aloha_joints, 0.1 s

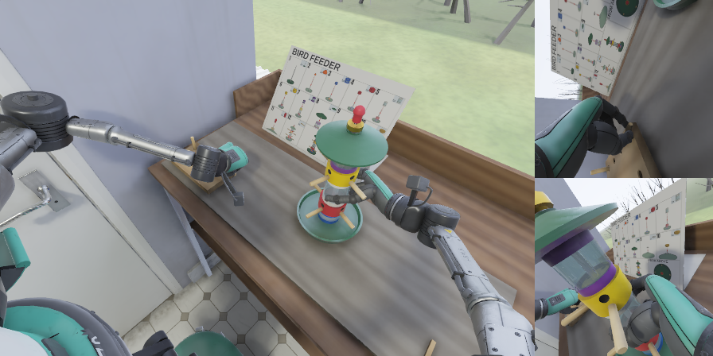R joints 93 22 -128 52 24 52 144, 582 -2 1073, -45 80 -39, 87 49 1, 46, tips 16 14 124, 23 73 125, 6 76 125, -10 43 58, -22 41 52. L joints 80 58 -98 115 28 -82 56, 494 280 995, 4 52 -85, -100 4 -2, 0, tips 19 -42 123, 19 -63 126, 6 -43 74, -10 -40 66, -21 -39 60. Torso joints 365. Base. Camera 200 -159 1538, 48 47 -74, 69 -73 -1
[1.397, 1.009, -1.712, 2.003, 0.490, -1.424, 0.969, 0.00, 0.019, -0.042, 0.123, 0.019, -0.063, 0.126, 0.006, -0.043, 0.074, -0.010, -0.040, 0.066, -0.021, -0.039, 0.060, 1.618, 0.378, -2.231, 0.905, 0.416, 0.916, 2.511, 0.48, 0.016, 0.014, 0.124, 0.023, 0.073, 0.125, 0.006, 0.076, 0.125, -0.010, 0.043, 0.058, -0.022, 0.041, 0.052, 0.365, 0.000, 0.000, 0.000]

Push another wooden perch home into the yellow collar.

[1.431, 1.108, -1.683, 2.042, 0.579, -1.314, 1.029, 0.00, 0.020, -0.046, 0.122, 0.018, -0.060, 0.125, 0.006, -0.043, 0.074, -0.010, -0.040, 0.066, -0.021, -0.039, 0.060, 1.617, 0.376, -2.232, 0.899, 0.416, 0.921, 2.513, 0.33, 0.015, 0.022, 0.124, 0.023, 0.073, 0.125, 0.006, 0.074, 0.124, -0.010, 0.042, 0.058, -0.021, 0.041, 0.052, 0.366, 0.000, 0.000, 0.000]
